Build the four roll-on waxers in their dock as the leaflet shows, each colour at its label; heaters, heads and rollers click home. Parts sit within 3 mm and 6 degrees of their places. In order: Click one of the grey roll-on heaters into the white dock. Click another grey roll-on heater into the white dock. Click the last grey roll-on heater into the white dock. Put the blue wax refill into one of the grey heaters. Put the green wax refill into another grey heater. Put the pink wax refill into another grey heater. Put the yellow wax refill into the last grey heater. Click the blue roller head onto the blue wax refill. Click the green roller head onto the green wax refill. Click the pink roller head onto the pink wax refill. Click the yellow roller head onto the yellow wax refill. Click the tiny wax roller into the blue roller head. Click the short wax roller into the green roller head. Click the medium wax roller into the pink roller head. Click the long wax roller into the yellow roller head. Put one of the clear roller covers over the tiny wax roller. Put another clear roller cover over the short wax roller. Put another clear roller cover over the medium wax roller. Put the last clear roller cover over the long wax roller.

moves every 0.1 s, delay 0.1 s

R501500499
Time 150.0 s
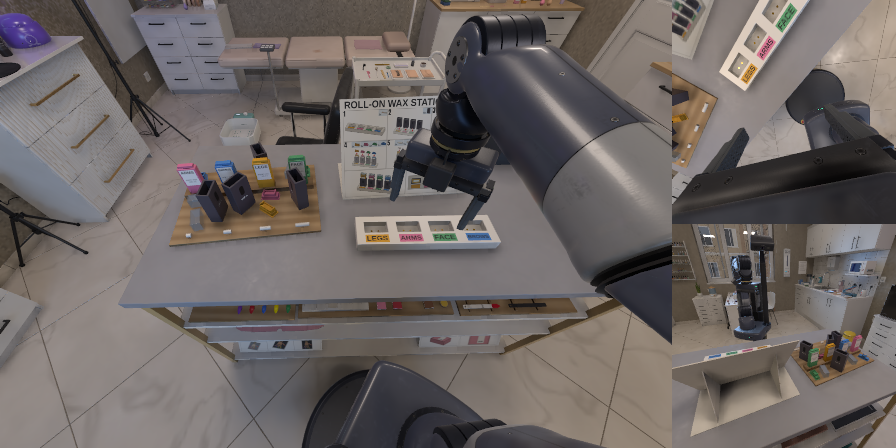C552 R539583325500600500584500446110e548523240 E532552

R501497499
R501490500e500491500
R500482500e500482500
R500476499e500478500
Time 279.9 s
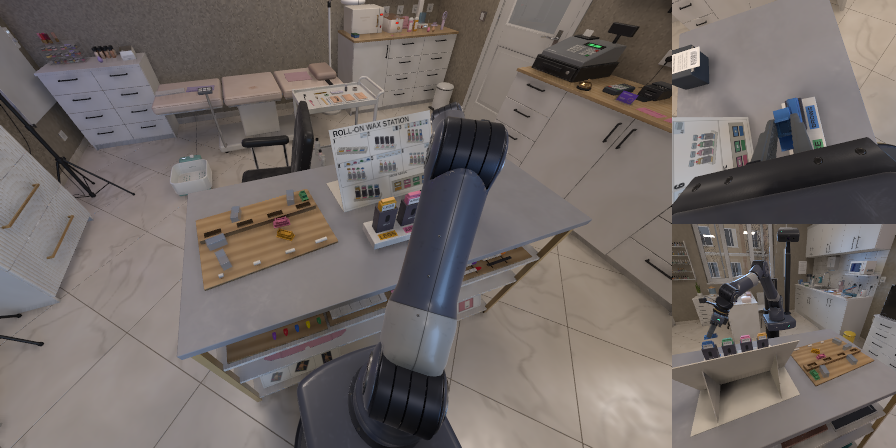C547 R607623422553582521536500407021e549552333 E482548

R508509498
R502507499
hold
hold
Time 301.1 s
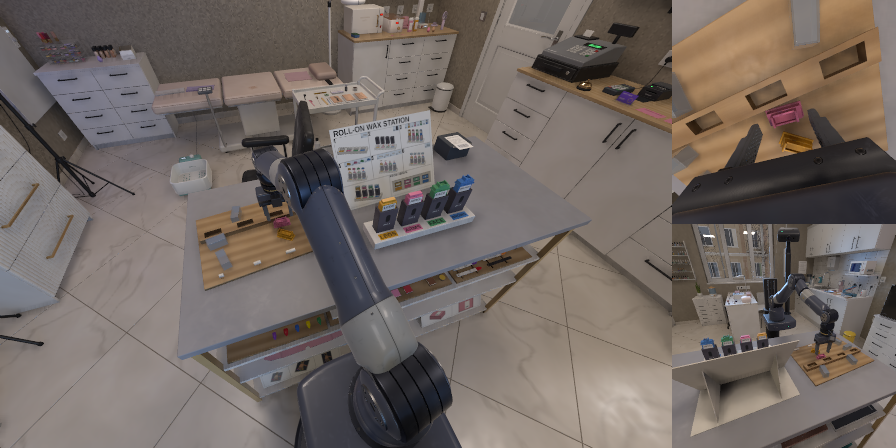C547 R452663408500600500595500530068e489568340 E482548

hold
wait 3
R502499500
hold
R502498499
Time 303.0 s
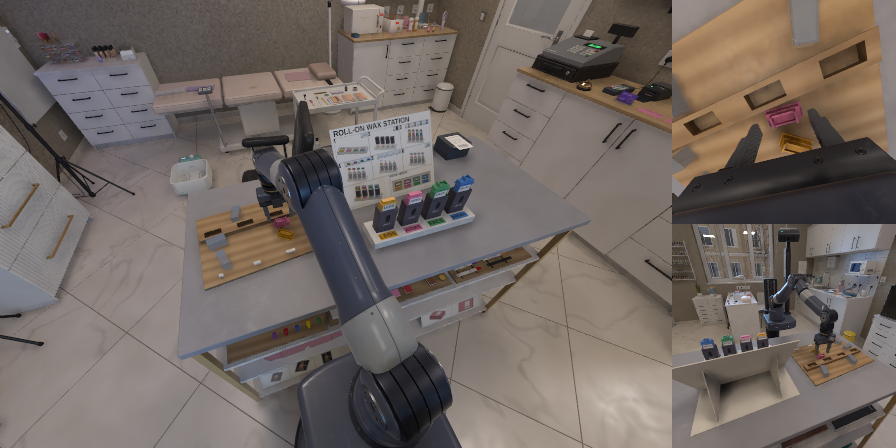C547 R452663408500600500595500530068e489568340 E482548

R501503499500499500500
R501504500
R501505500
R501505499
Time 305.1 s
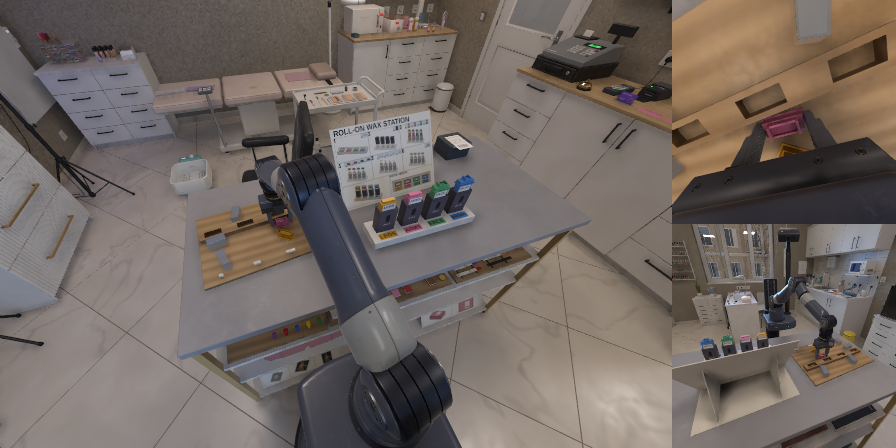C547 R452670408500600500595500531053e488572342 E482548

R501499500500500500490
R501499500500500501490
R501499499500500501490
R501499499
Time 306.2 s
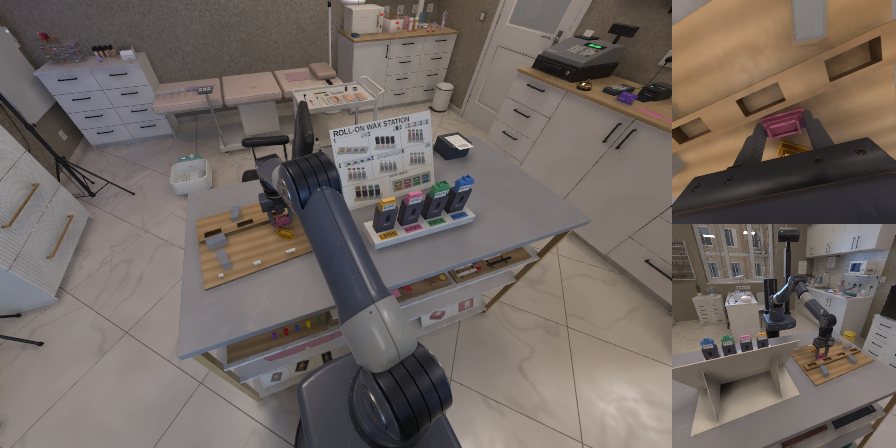C547 R454666408500600500595500531053e490569341 E482548

R538475499
R549474499
R554474499500500499500
R557474499
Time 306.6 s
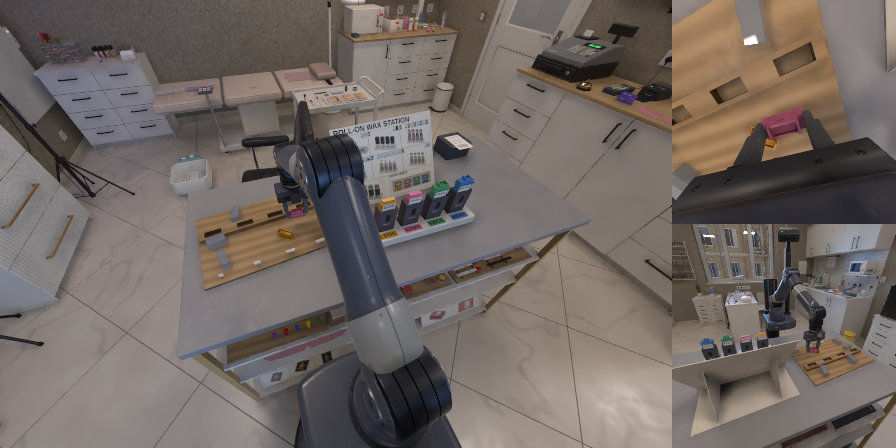C547 R473655408500600500595500531053e501557337 E482548

R557475498
R558475498
R557476498
R556476498500499500500
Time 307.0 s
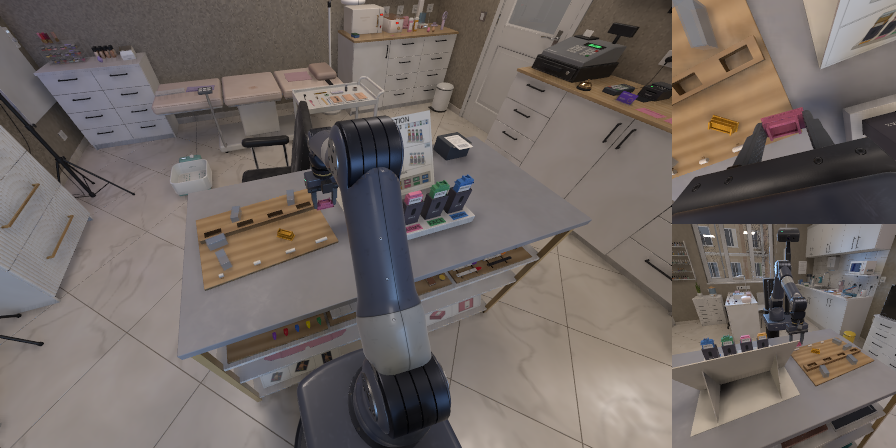C547 R497645407500600500595500531053e514548332 E482548

R556476498
R558475499
R558475499
R556476498
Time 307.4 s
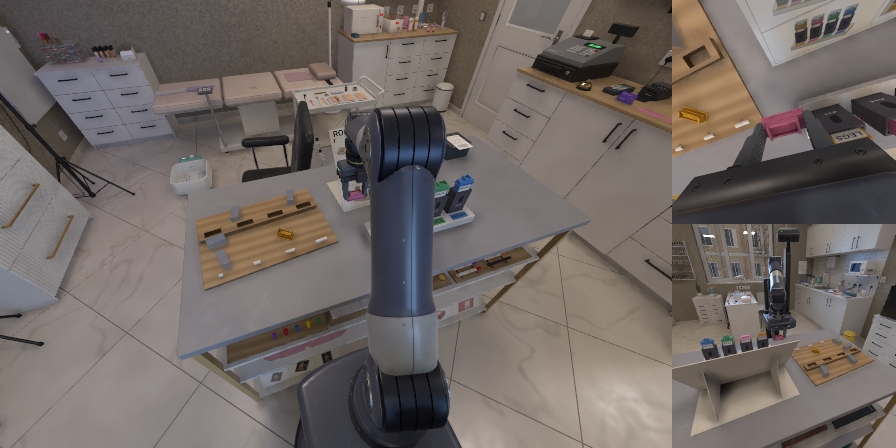C547 R525633407499600500595500532053e525544327 E482548

R557476498
R556477499
R556479499
R553484498
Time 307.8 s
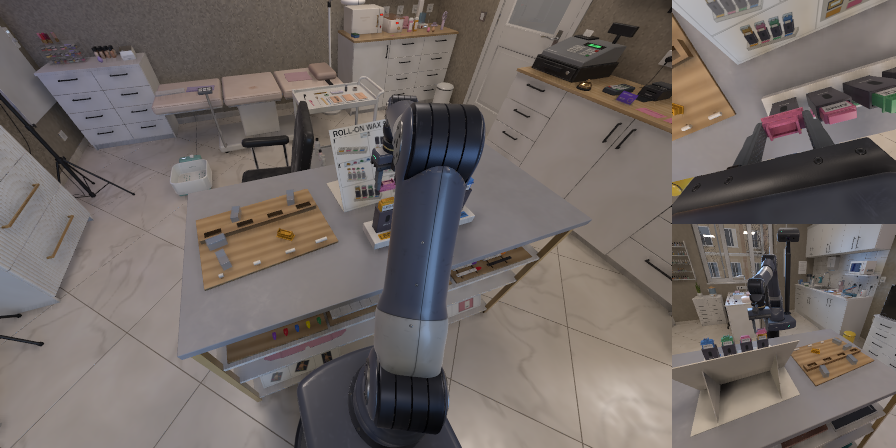C547 R549624406499600500595501532053e535542325 E482548

R546490498500499499500
R537500499
R526508499
R514513499
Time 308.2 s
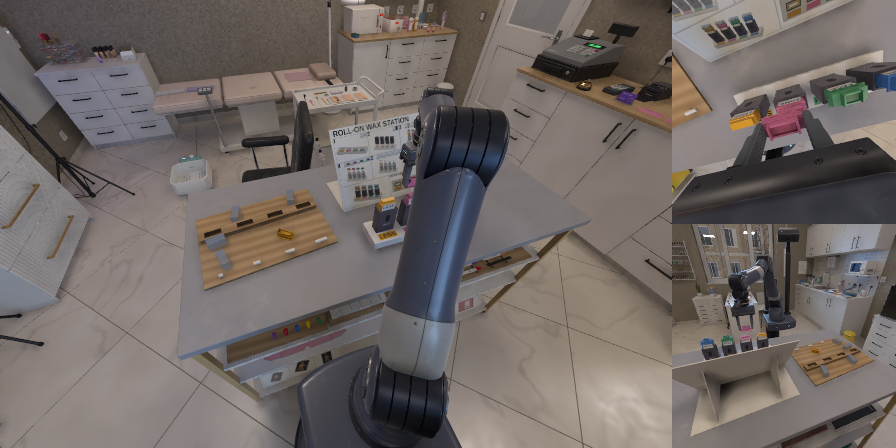C547 R563624406500600500595500533053e541544326 E482548

R505512499
R501507499
hold
hold
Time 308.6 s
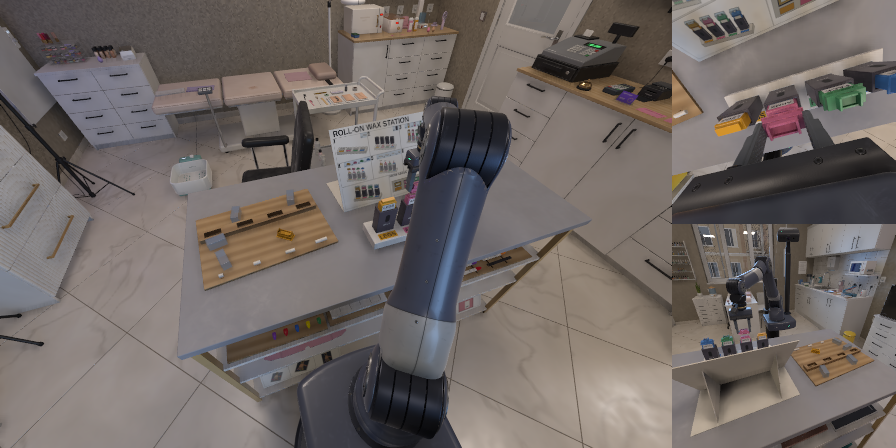C547 R564627406500600500595500533053e542545327 E482548

hold
hold
R499500499
R498500500
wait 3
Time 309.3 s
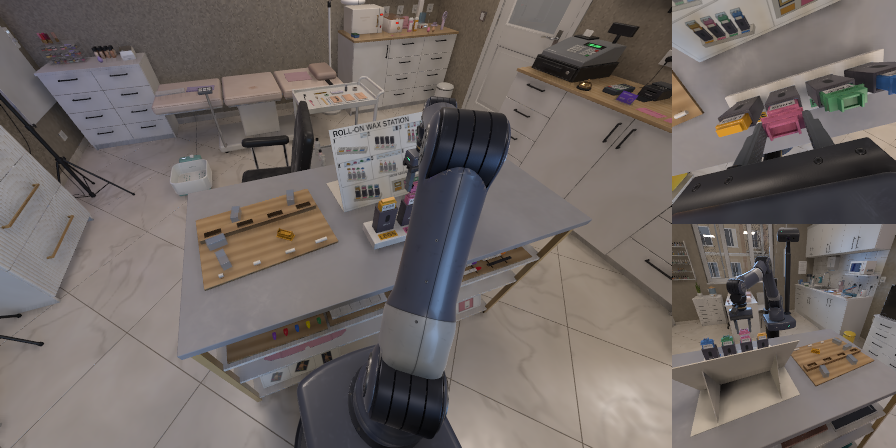C547 R564628406500600500595500533053e542545327 E482548

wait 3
R500500499
R500503499
R500505498
R500505498
R500505499
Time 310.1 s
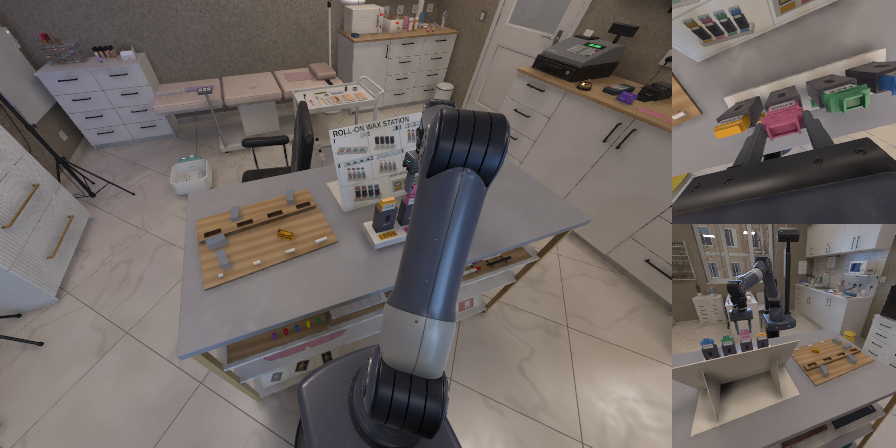C547 R564629406500600500595500533053e542545327 E482548

R500505499
R500505499
R500505499
R500505499
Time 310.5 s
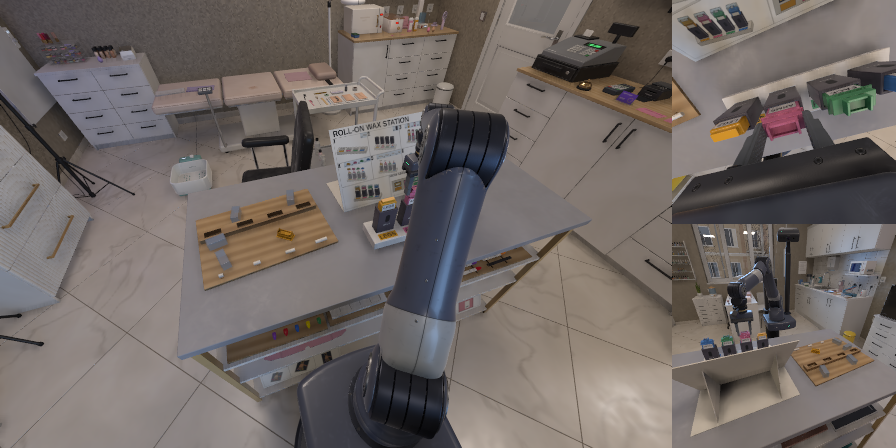C547 R564632406500600500595500533053e542546328 E482548

R500506499
R500507499
R500509499
R500511499
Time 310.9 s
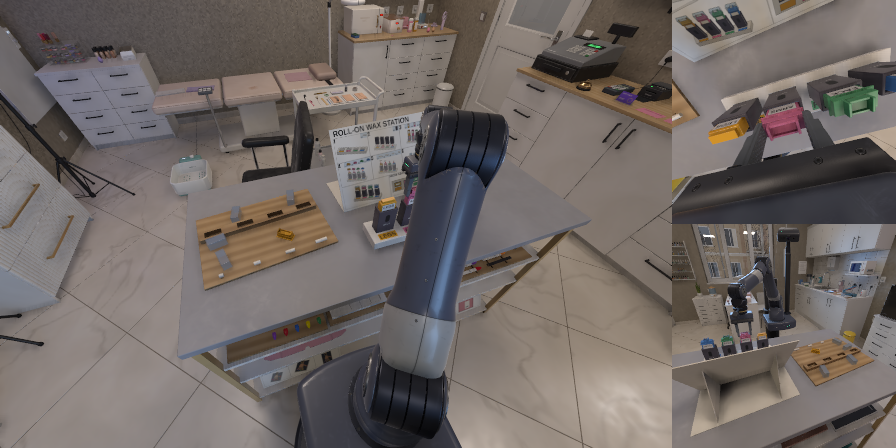C547 R564633406500600501595499533053e542546328 E482548

R500512499
R500513499
hold
R500508499
R500505499
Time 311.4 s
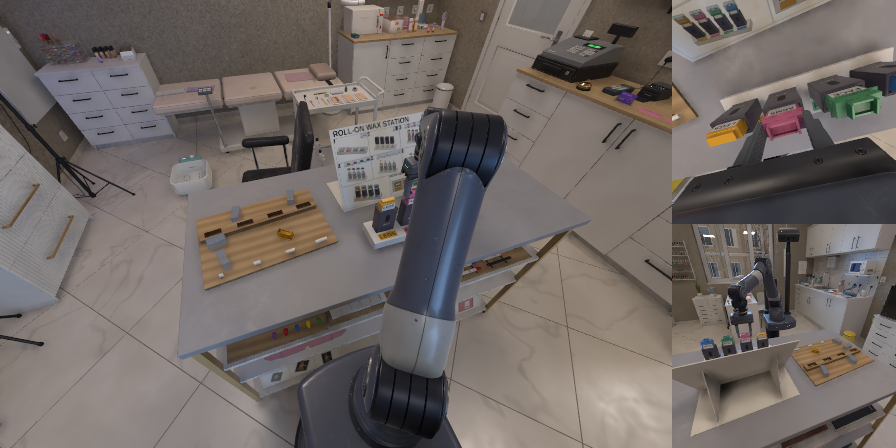C547 R564634406500600501595500533053e542546329 E482548

R500503499
R500500499
hold
R500499499
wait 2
R500499499500500500514
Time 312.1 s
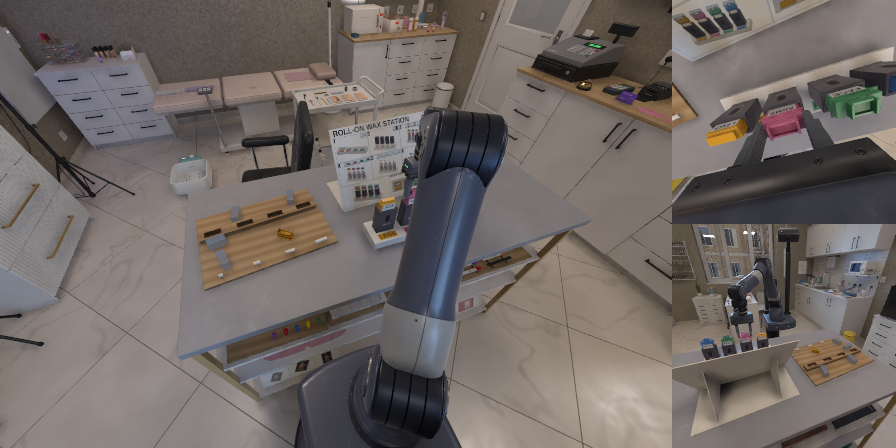C547 R564634406500600500595500533053e542546328 E482548

hold
hold
hold
hold
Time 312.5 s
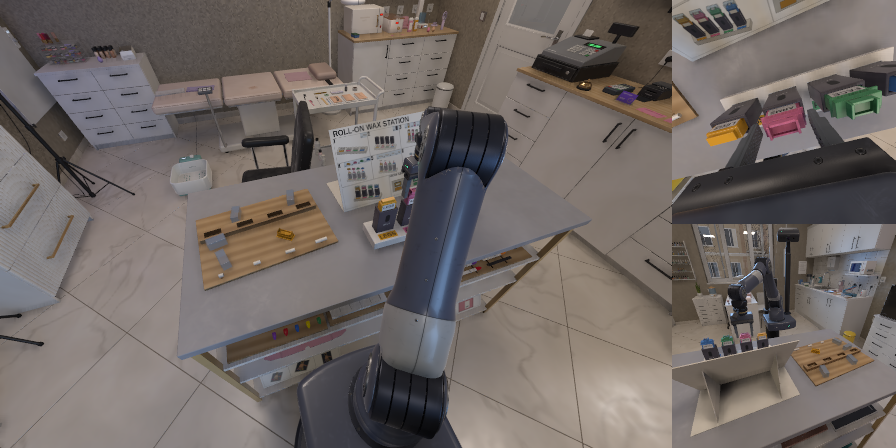C547 R564634406500600500595500533067e542546328 E482548

hold
R500489499
R498477499
R490468498500502500500
R478468496500504500500
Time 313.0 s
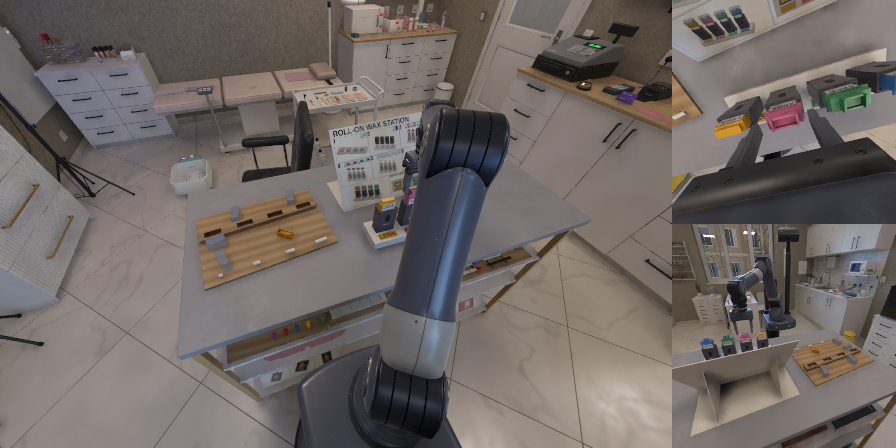C547 R562626405500600500595500531067e541544326 E482548

R461480494500507500500
R446498492500509500500
R440511492500510500500
R441516492500510501500
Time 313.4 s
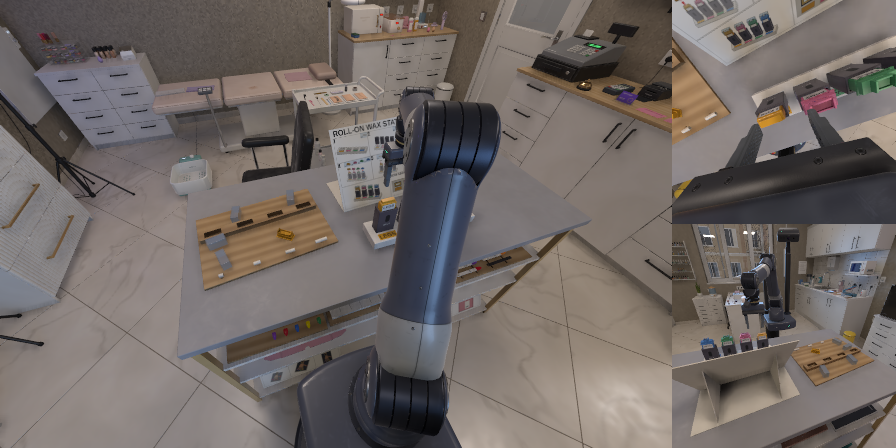C547 R541623403501600500598499520067e532540322 E482548

R442520492500510501500
R443521492500510500500
R442521492500510500500
R443521493500510501500
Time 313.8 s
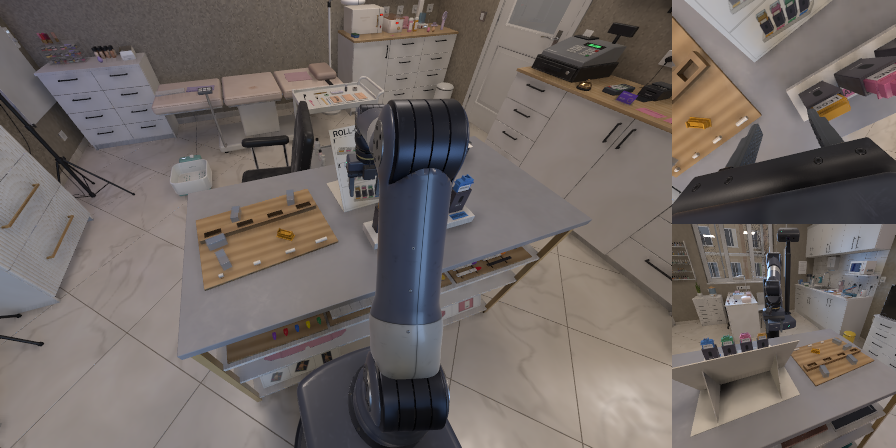C547 R516632400501600500600499504067e522540322 E482548

R444521492500510501500
R443521492500510501500
R442521492500510501500
R444521492500510501500
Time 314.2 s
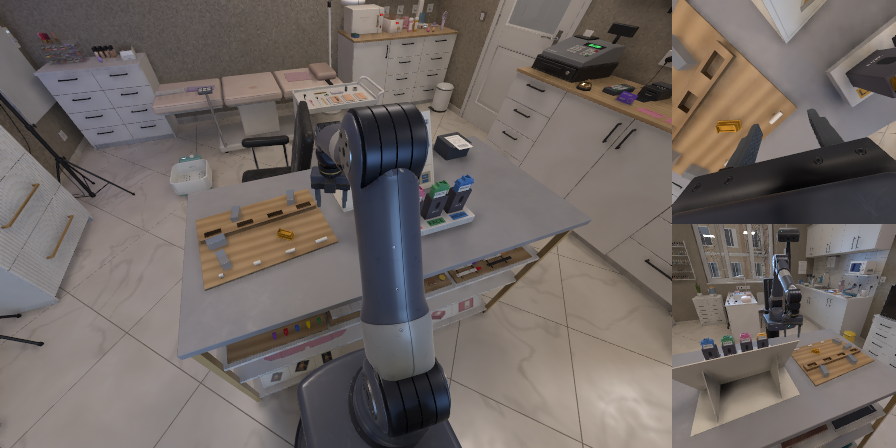C547 R491641397500600500599499489067e512543325 E482548

R445521492500510501500
R446522493501509501500
R451523494501508500500
R458522494500507500500
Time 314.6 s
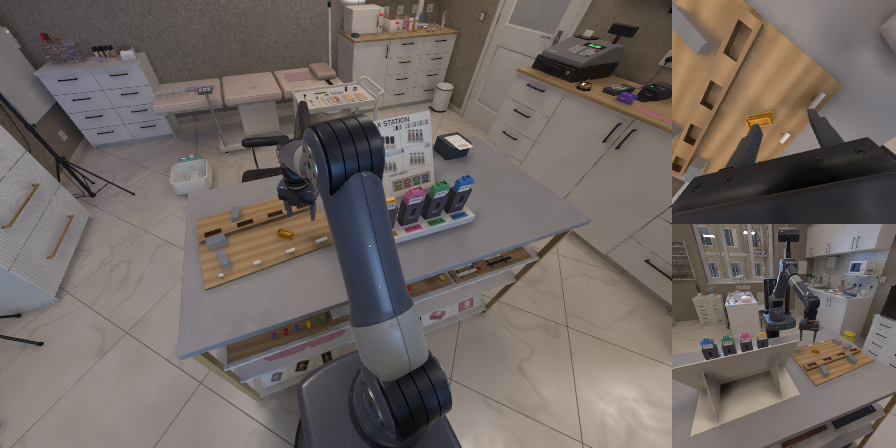C547 R468651394501600500597499475067e499549328 E482548

R469521495500506501500
R478521497500504501500
R489518498500502501500
R497513499
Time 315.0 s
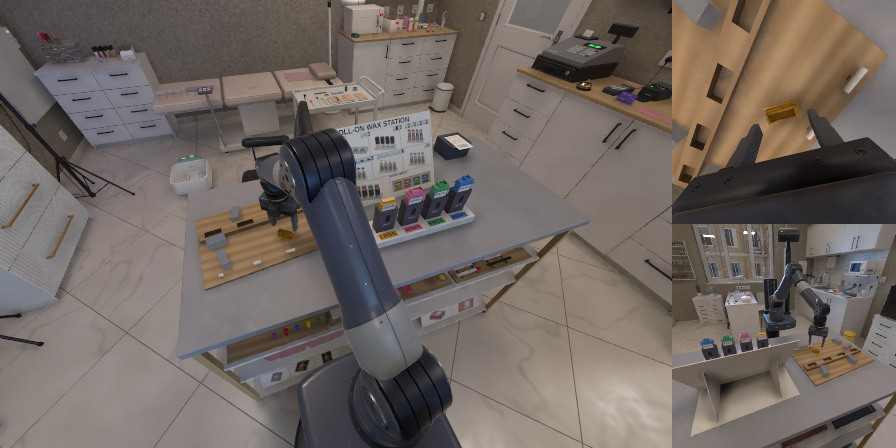C547 R457661393500600500595500469067e493555331 E482548

R501507499
hold
hold
hold
hold
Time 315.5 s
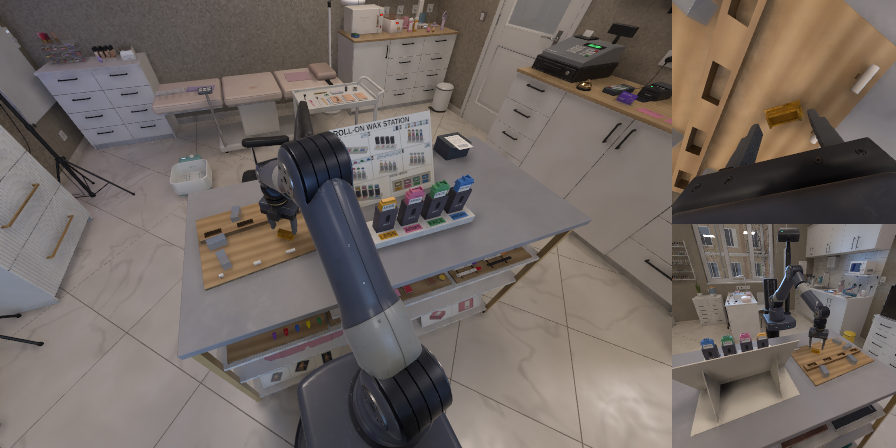C547 R457662393500600500595500469067e493556332 E482548

hold
R502499499
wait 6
R501500500
R501502500
R501503500
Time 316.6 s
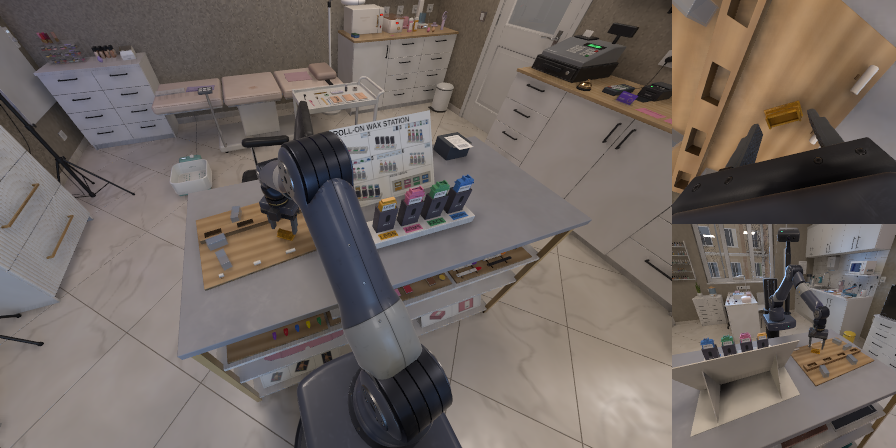C547 R457663393500600500595500469067e493556332 E482548

R501504500
R501505500
R501505499
R501505499
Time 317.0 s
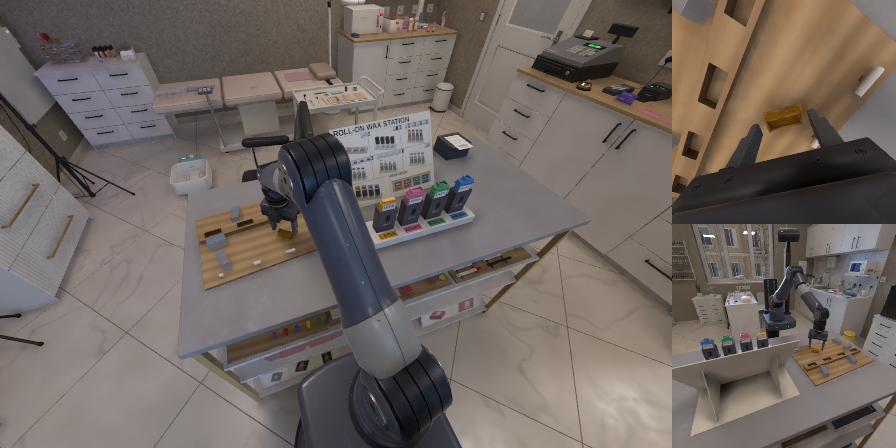C547 R457665393500600500595500469067e492557333 E482548

R500505499
R500505499
R501505499
R501505499
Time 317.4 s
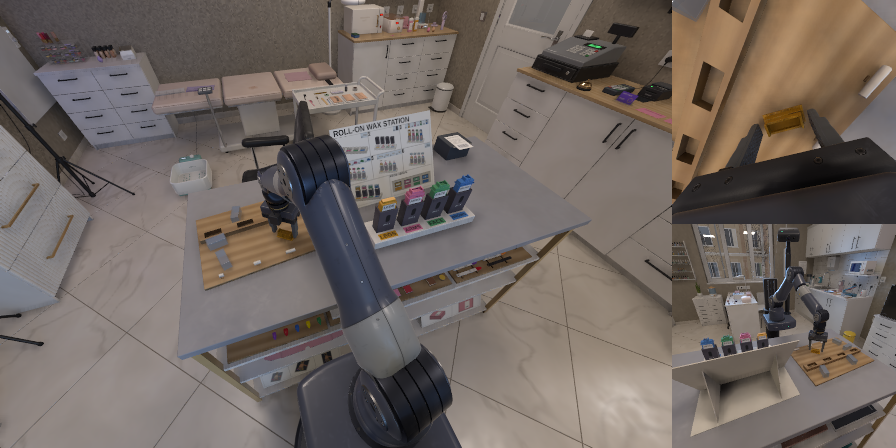C547 R457668393500600500595500469067e492559334 E482548

R501504500
R501504499
R501503499
hold
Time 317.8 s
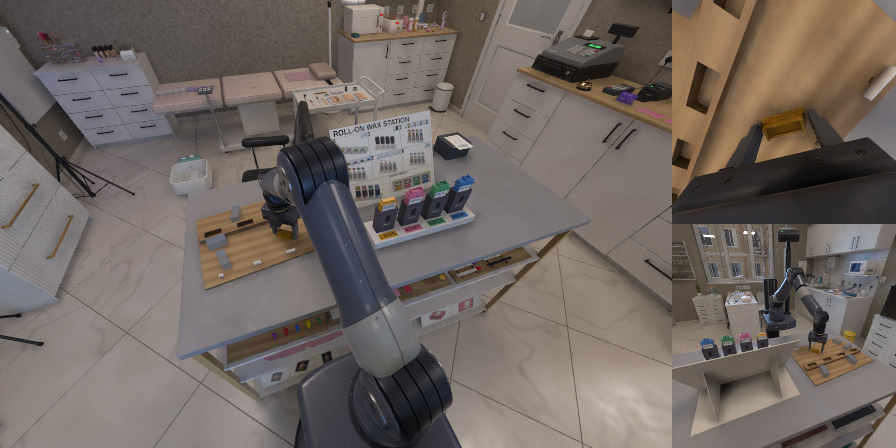C547 R457670393500600500595500469067e491560334 E482548

hold
R501499499500500500460
R501499499500500500460
R501499500500500500460
R501499500500500500460
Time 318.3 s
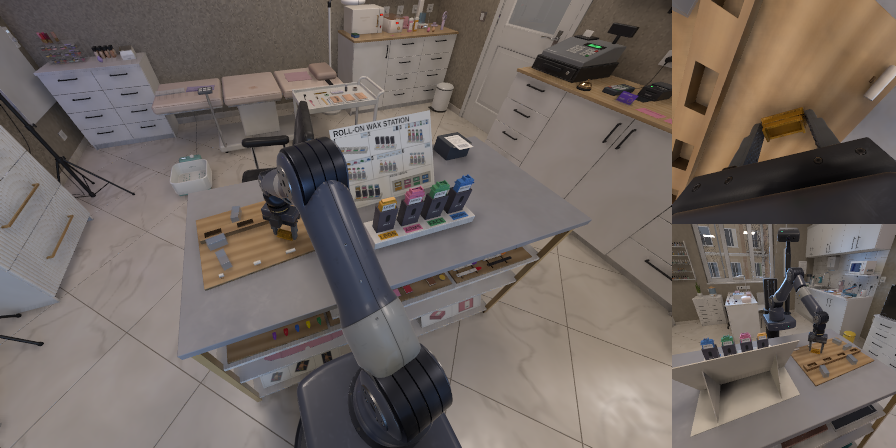C547 R457670393500600500595500469054e491560334 E482548

R501499499500500500490
R501499499500500500490
R501499499500500500490
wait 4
R504489500
R510479500501498500500
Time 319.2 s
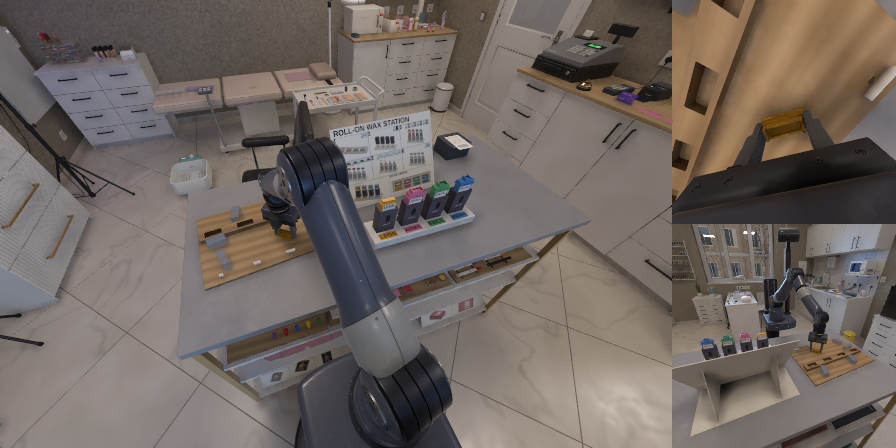C547 R458669393500600500595500469053e492559334 E482548

R523473500500495500500
R536472501500493500500
R546470503500491500500
R551470502500489500500
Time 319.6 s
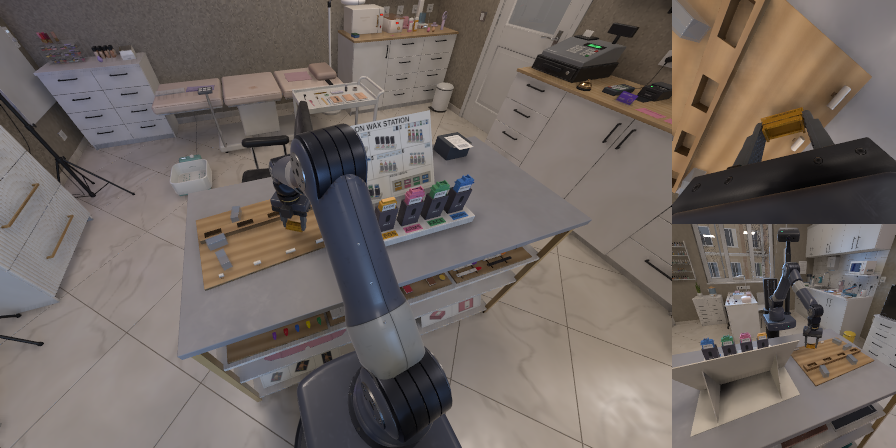C547 R474655394500600500598500481053e501550330 E482548

R555469502500488500500
R555470502500488500500
R555471502500488499500
R555471503500488499500
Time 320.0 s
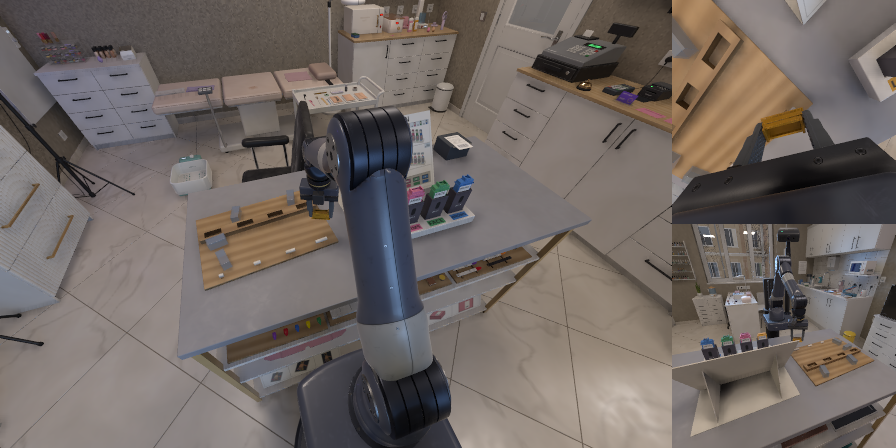C547 R495644395499600501600501497053e513542324 E482548

R555471503499488499500
R554471503500489499500
R554472502500489499500
R554473502500488500500
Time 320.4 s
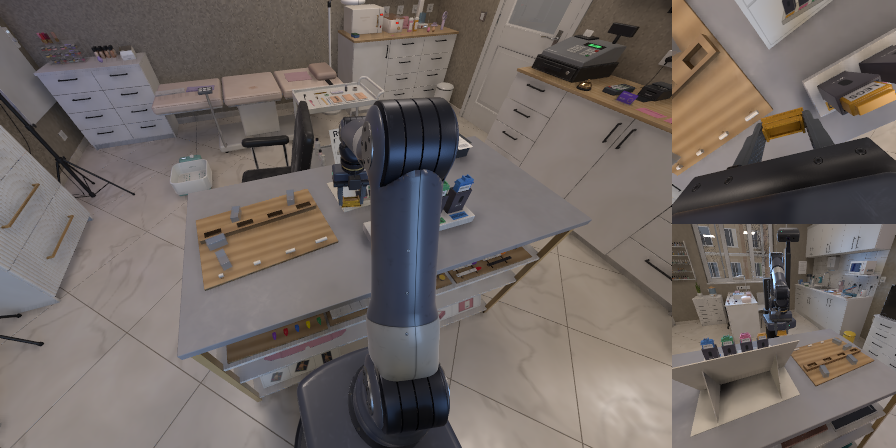C547 R521630397500600500599500517053e523538319 E482548

R550477503500489500500
R544483502500490499500
R537491501500492499500
R530498501500494499500
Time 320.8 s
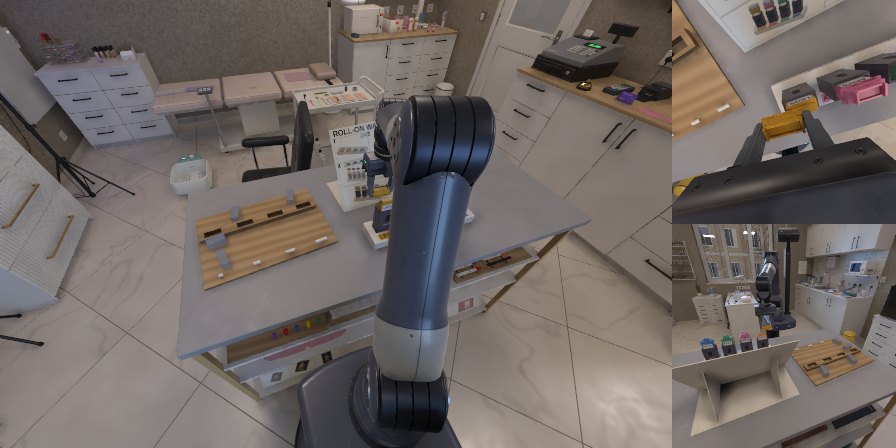C547 R537624398500600500596500529053e530537318 E482548

R517506501
R506511500500499500500
R501508499
R500502499
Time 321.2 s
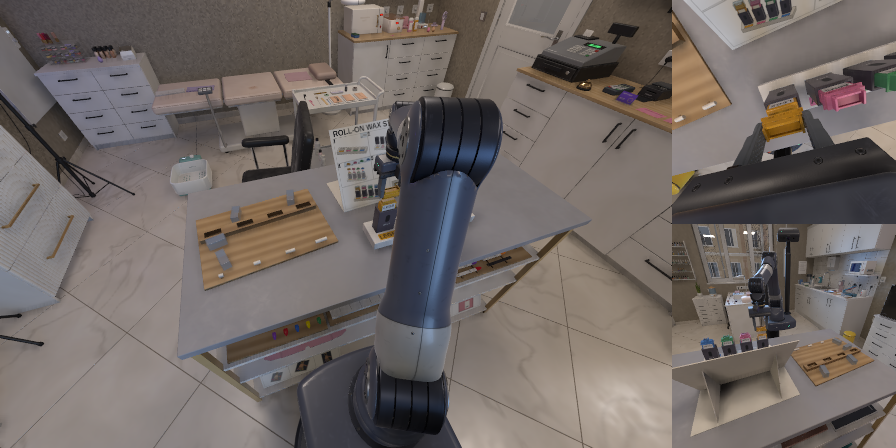C547 R542628398500600500595500532053e532538319 E482548

hold
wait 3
R499500500
hold
hold
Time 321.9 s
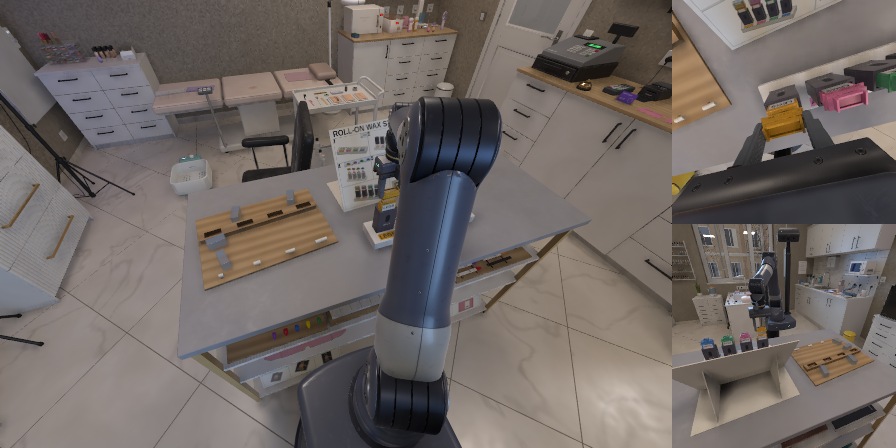C547 R541628398500600500595500532053e532538319 E482548

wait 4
R500501499
R500503499
R500505499
R500505500
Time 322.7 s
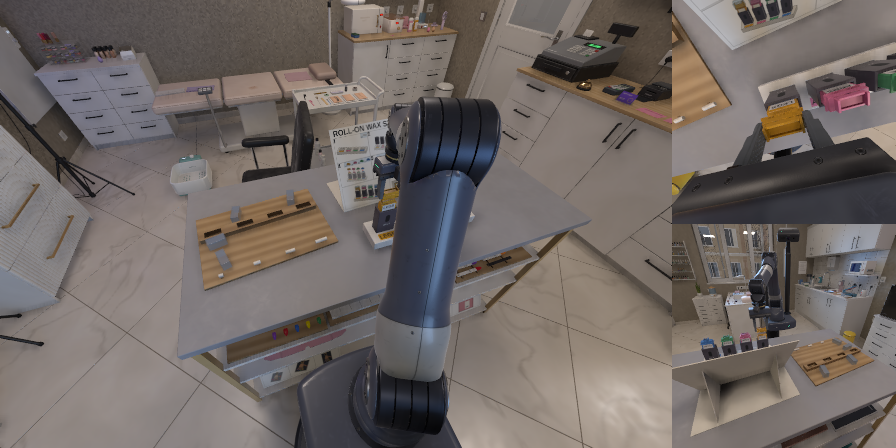C547 R541629398500600500595500532053e532538320 E482548

R500505500
R500505499
R500505499
R501505499
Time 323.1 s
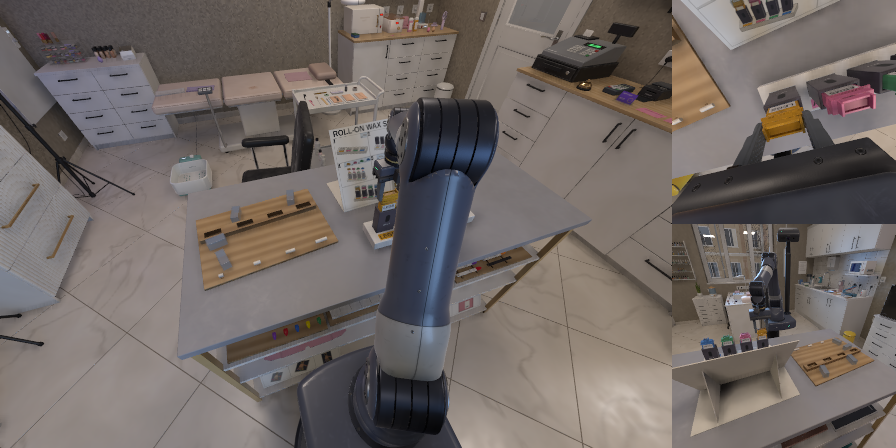C547 R541631398500600500595500532053e532539321 E482548

R501506499
R500506499
R500507499
R501510499
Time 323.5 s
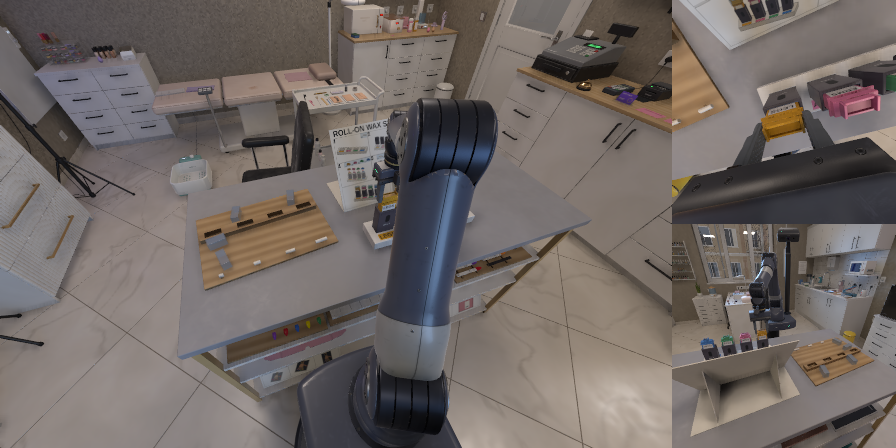C547 R541632399500600501595500532053e532539321 E482548

R501511499
R501512499
hold
hold
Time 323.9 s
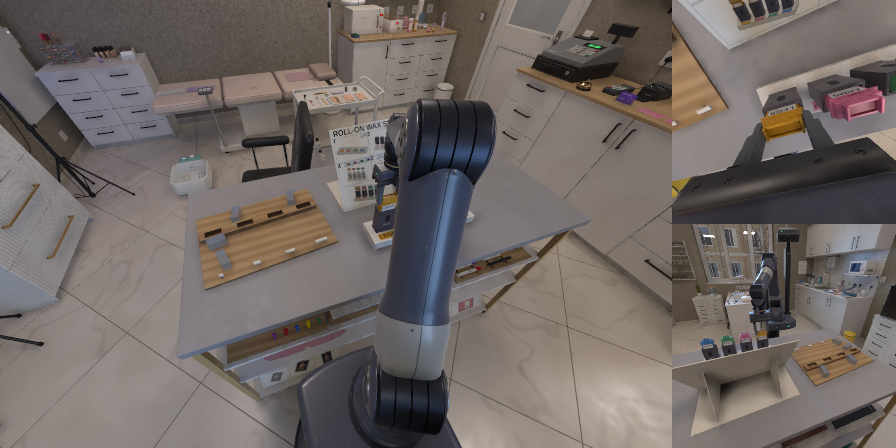C547 R541634399500600500595500532053e532540322 E482548

R500506499
R500503499
R501501499
R501500499
hold
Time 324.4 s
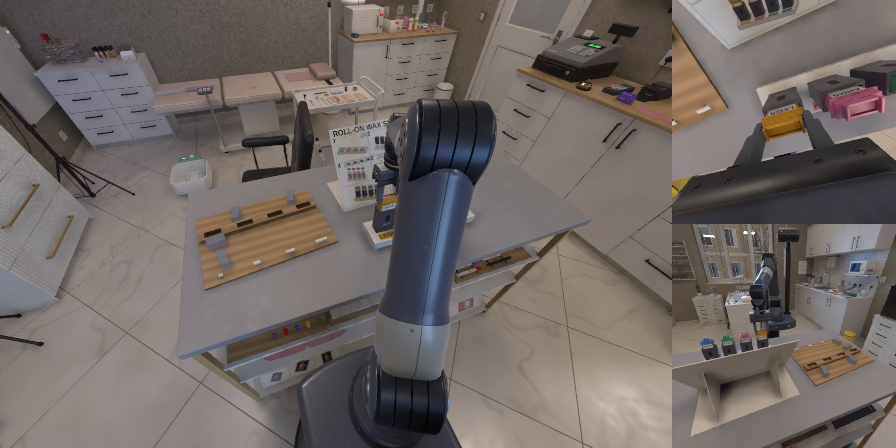C547 R541634398500600500595500532053e532539321 E482548

hold
R500500499500500500514
hold
hold
R500499500
